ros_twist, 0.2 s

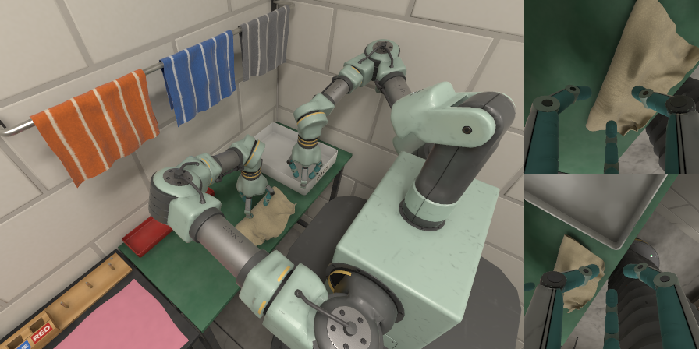R 357 -214 944, 0 0 -100, -100 0 0, 39, tips 0 -28 146, 23 14 147, -24 14 146. L 449 -60 882, 0 0 -100, -58 -82 0, 63, tips 0 40 147, 34 -20 146, -34 -20 147. Base. Camera 49 362 1625, 45 -53 -72, -78 -62 -3

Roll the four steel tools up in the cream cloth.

right_twist: {linear: {x: 0.000, y: 0.000, z: 0.000}, angular: {x: 0.00, y: 0.00, z: 0.00}}
right_gripper: {position: 0.040}
right_thumb: {thumb_x: 0.000, thumb_y: 0.000, thumb_z: 0.000}
right_index: {index_x: 0.000, index_y: 0.000, index_z: 0.000}
right_middle: {middle_x: 0.000, middle_y: 0.000, middle_z: 0.000}
left_twist: {linear: {x: 0.006, y: -0.002, z: -0.002}, angular: {x: -0.01, y: 0.00, z: -0.60}}
left_gripper: {position: 0.064}
left_thumb: {thumb_x: 0.000, thumb_y: 0.000, thumb_z: 0.000}
left_index: {index_x: 0.000, index_y: 0.000, index_z: 0.000}
left_middle: {middle_x: 0.000, middle_y: 0.000, middle_z: 0.000}
cmd_vel: {linear: {x: 0.000, y: 0.000}, angular: {z: 0.00}}
